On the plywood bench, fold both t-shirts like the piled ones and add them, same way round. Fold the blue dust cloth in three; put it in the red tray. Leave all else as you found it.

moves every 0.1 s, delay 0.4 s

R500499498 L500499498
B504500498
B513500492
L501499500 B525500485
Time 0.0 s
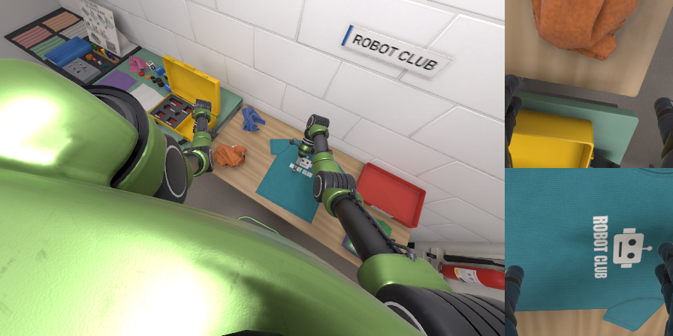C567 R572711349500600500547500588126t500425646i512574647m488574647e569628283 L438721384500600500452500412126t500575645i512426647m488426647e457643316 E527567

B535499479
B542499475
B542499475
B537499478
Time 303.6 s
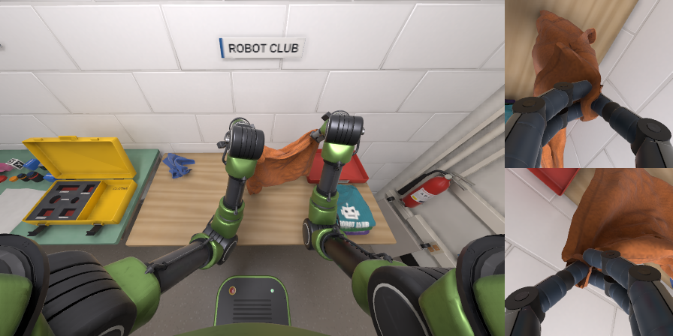C552 R571608377489581557431535437000t500491645i512503647m488504647e562645292 L502609364512585551462457582000t500508645i512494647m488491646e479644286 E500552

R499466508507499501500 L498466497506498497500
R499474506505499500500 L497475497505498498500
R499485503 L498485498
hold
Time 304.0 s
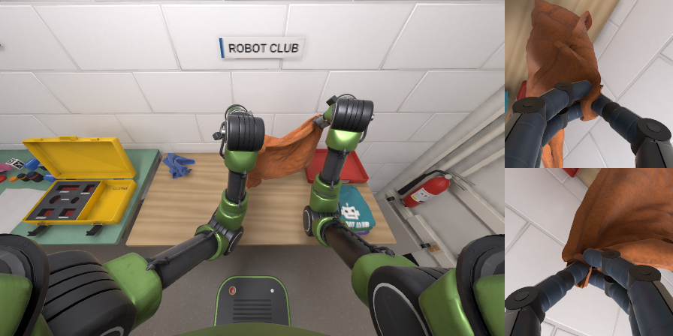C552 R571595381488576563432540439000t500491645i512503647m488504647e563638301 L501595363513581558457452577000t500508645i512494647m488491646e484639292 E500552

hold
hold
hold
hold
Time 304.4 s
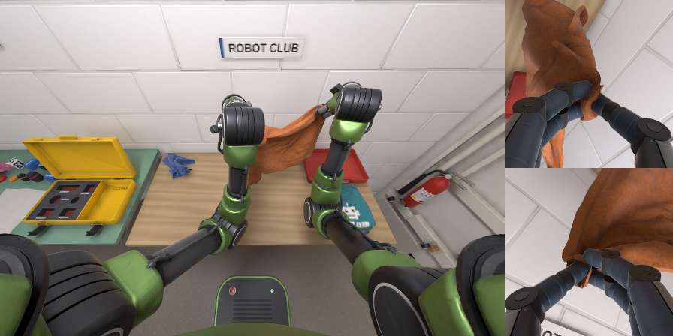C552 R571589383488574566432542440000t500491645i512503647m488504647e564635304 L501589363513578561455450574000t500508645i512494647m488491646e486636294 E500552

hold
L498499498
hold
hold
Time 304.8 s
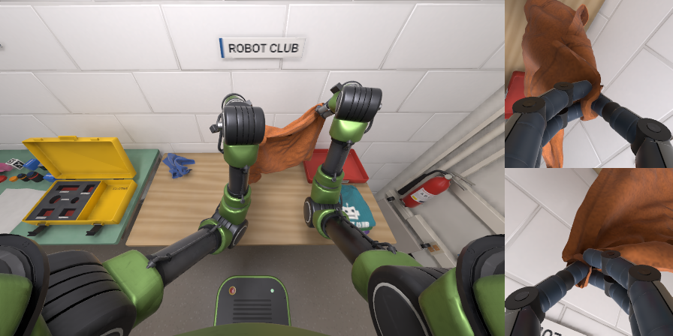C552 R571589383488574566432543440000t500491645i512503647m488504647e564635304 L501589363513578561455450574000t500508645i512494647m488491646e486636294 E500552

hold
hold
hold
hold
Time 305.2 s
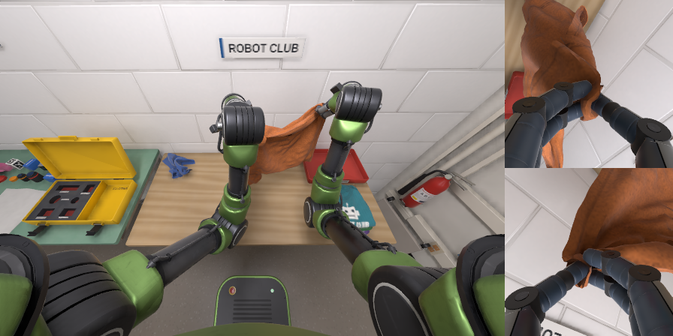C552 R571589383488574566432543440000t500491645i512503647m488504647e564635304 L501589363513578561455450574000t500508645i512494647m488491646e486636294 E500552

hold
hold
hold
hold
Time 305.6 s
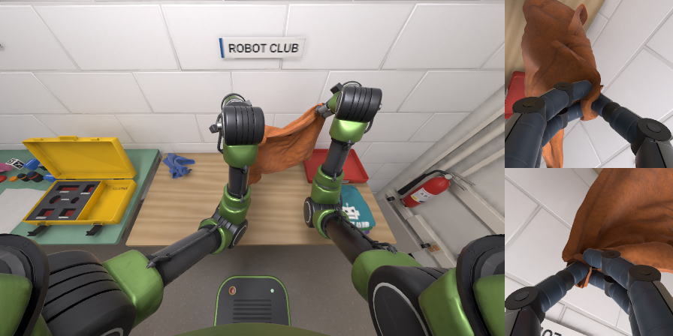C552 R571589383488574566432543440000t500491645i512503647m488504647e564635304 L501589363513578561455450574000t500508645i512494647m488491646e486636294 E500552

hold
hold
hold
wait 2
R499498507501498499500 L503498493501499497500
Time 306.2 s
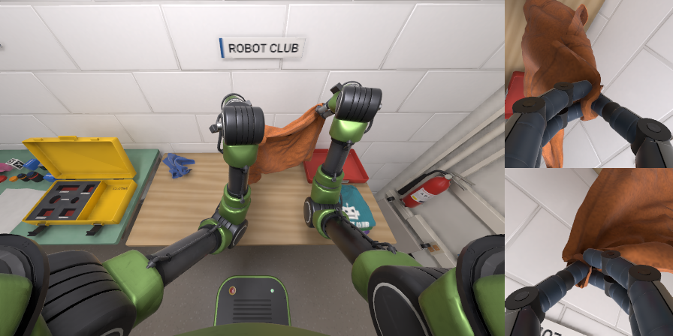C552 R571589383488574566432543440000t500491645i512503647m488504647e564635304 L501589363513578561455450574000t500508645i512494647m488491646e486636294 E500552

R498496516503495497500 L508497488501498495500
R498495529506491495500 L515496480502496491500
R496494537508489494500 L522494474503495489500
R495495541508487493500 L528494470503494487500
R494495540508487493500 L533495469503494487500
R493496535506488493500 L536497471502493487500
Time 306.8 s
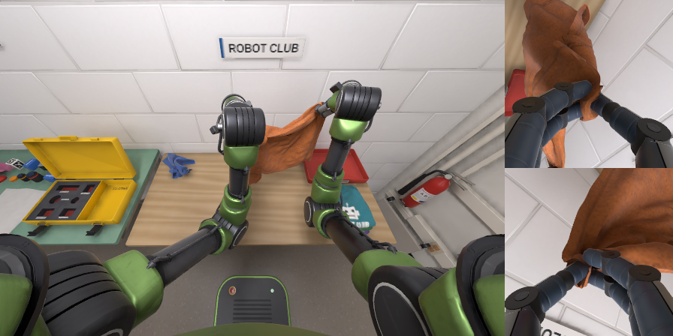C552 R571588385487573567434544439000t500491645i512503647m488504647e564635305 L502588362514578562453451573000t500508645i512494647m488491646e487636293 E500552

R491497530505489494500 L538498474502494488500
R490498525504491495500 L541499477502494489500
R488499521503492496500 L542499479502495490500
R487499518503493497500 L543499480502495490500
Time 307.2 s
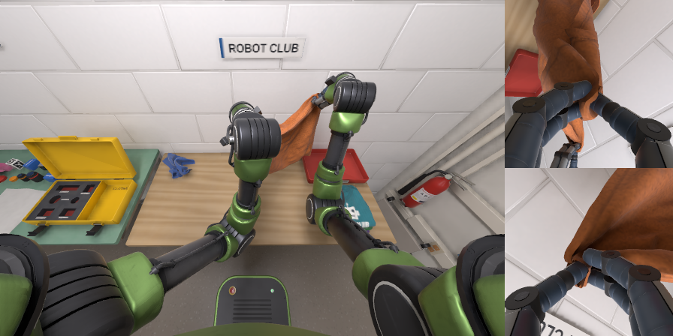C552 R570587398483569570446553435000t500491645i512503647m488504647e566633306 L510587353521573565442456569000t500508645i512495647m488491646e493636288 E500552

R483499516503493497500 L541500481501495491500
R476501513503492497500 L533501481500495492500
R467504510501492496500 L522504481499496493500
R461510506499493497500 L505510484498497495500
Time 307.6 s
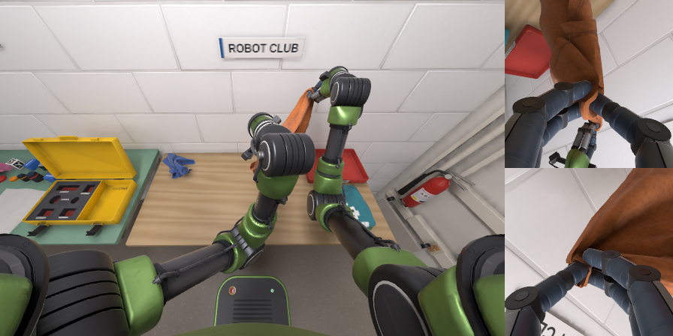C552 R567586408480567571457559432000t500491645i512503647m488504647e566631309 L524586345525569568432462563000t500507645i512495647m488491646e500636280 E500552

R458515503497494497500 L490516487497498498500
R457520501495495498500 L480521491496498500500
R458523500494496498500 L476523493496498501500
R459525500494496498500 L474525494496498501500
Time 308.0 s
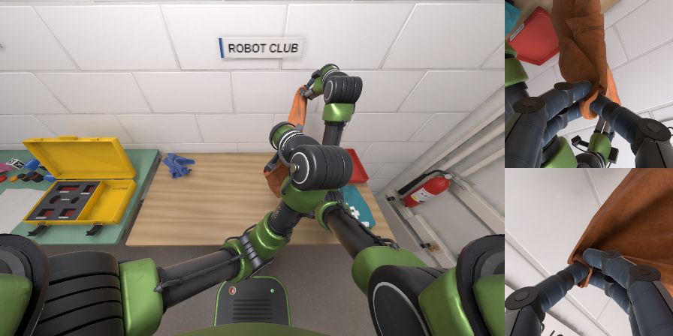C552 R560587413476567571465562430000t500491645i512503647m488504647e564630310 L535587339528566570426469559000t500507645i512495647m488491646e505635274 E500552

R461525499494496498500 L473526495495498502500
R461526498494496498500 L470527496495498502500
R461527497494497499500 L468528496495497503500
R462529497495497499500 L465529496495497503500
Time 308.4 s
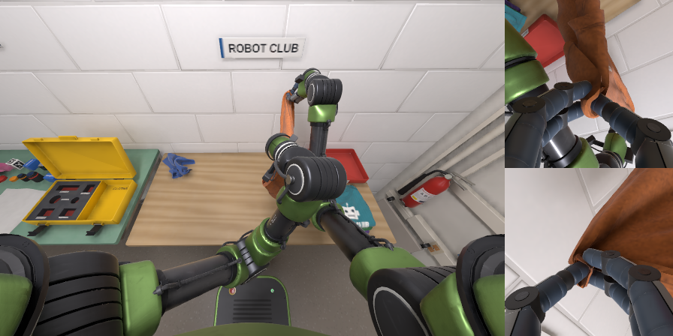C552 R547593415474571566472559425000t500491645i512503647m488504647e558630309 L532593336527568568424472558000t500507645i512495647m488491646e501639271 E500552

R462530497495497499500 L464529496495497504500
R464530497495497499500 L464530497494498503500
R465529497495497499500 L464530497495498503500
R465529497495497499500 L464530498495498502500
